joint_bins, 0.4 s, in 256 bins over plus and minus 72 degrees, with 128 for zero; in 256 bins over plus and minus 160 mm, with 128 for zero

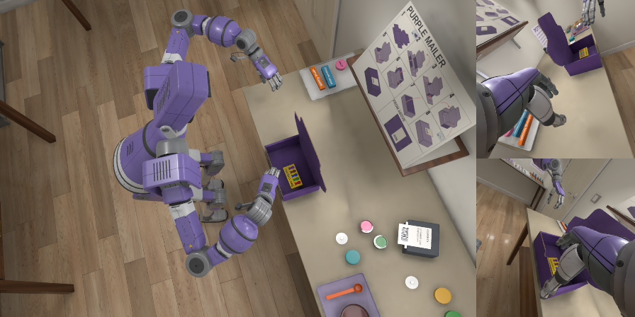R joints 42 66 5 125 105 -73 -33, 408 -220 147, 8 20 -98, 37 90 22, 96, tips 15 -12 123, 21 106 124, 4 106 125, -13 107 122. L joints 107 80 -73 117 106 -49 -23, 475 228 140, 8 -15 -99, -59 79 -17, 49, tips 15 -14 124, 21 -78 125, 4 -79 125, -13 -80 122. Torso joints 335. Base. Camera 466 -645 1599, -10 36 -93, 98 -11 -15

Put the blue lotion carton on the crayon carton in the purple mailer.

128 128 128 128 128 128 128 255 128 128 128 128 128 128 128 128 128 128 128 128 136 105 121 103 92 124 175 115 128 126 128 128 129 128 128 129 128 128 129 128 129 128 128 128
